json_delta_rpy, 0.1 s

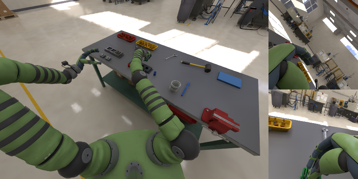R 925 -243 66, 35 -8 -93, 34 -92 20, 22, tips 15 20 147, 23 56 144, 7 59 144. L 627 182 331, 22 -97 2, -97 -23 -10, 118, tips 15 27 141, 23 -110 144, 6 -110 144. Camera 47 -7 702, 59 -7 -81, -11 -99 0

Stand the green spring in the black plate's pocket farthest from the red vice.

{"right": {"position": {"x": -0.3, "y": -1.1, "z": 3.8}, "rotation": {"roll": -2.6, "pitch": 2.2, "yaw": 2.4}, "grip": 0.06}}
